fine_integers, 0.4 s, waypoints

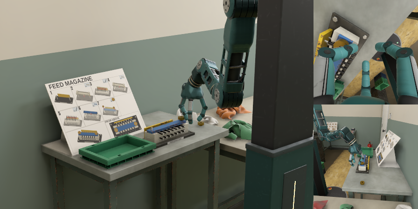R 465 -143 79, 0 0 -100, -99 -16 0, 43, tips 0 -27 151, 27 16 152, -27 15 152. Base. Camera -1052 1244 707, 76 -60 -27, -62 -78 0
46502,-14316,7923,23918,-20359,45,4331,0,-2749,15120,2732,1577,15226,-2670,1542,15197,0,0,0

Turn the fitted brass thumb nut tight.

47934,-11297,7852,24011,-20225,2,4483,0,-2991,15237,2787,1647,15225,-2630,1514,15194,-18,0,13
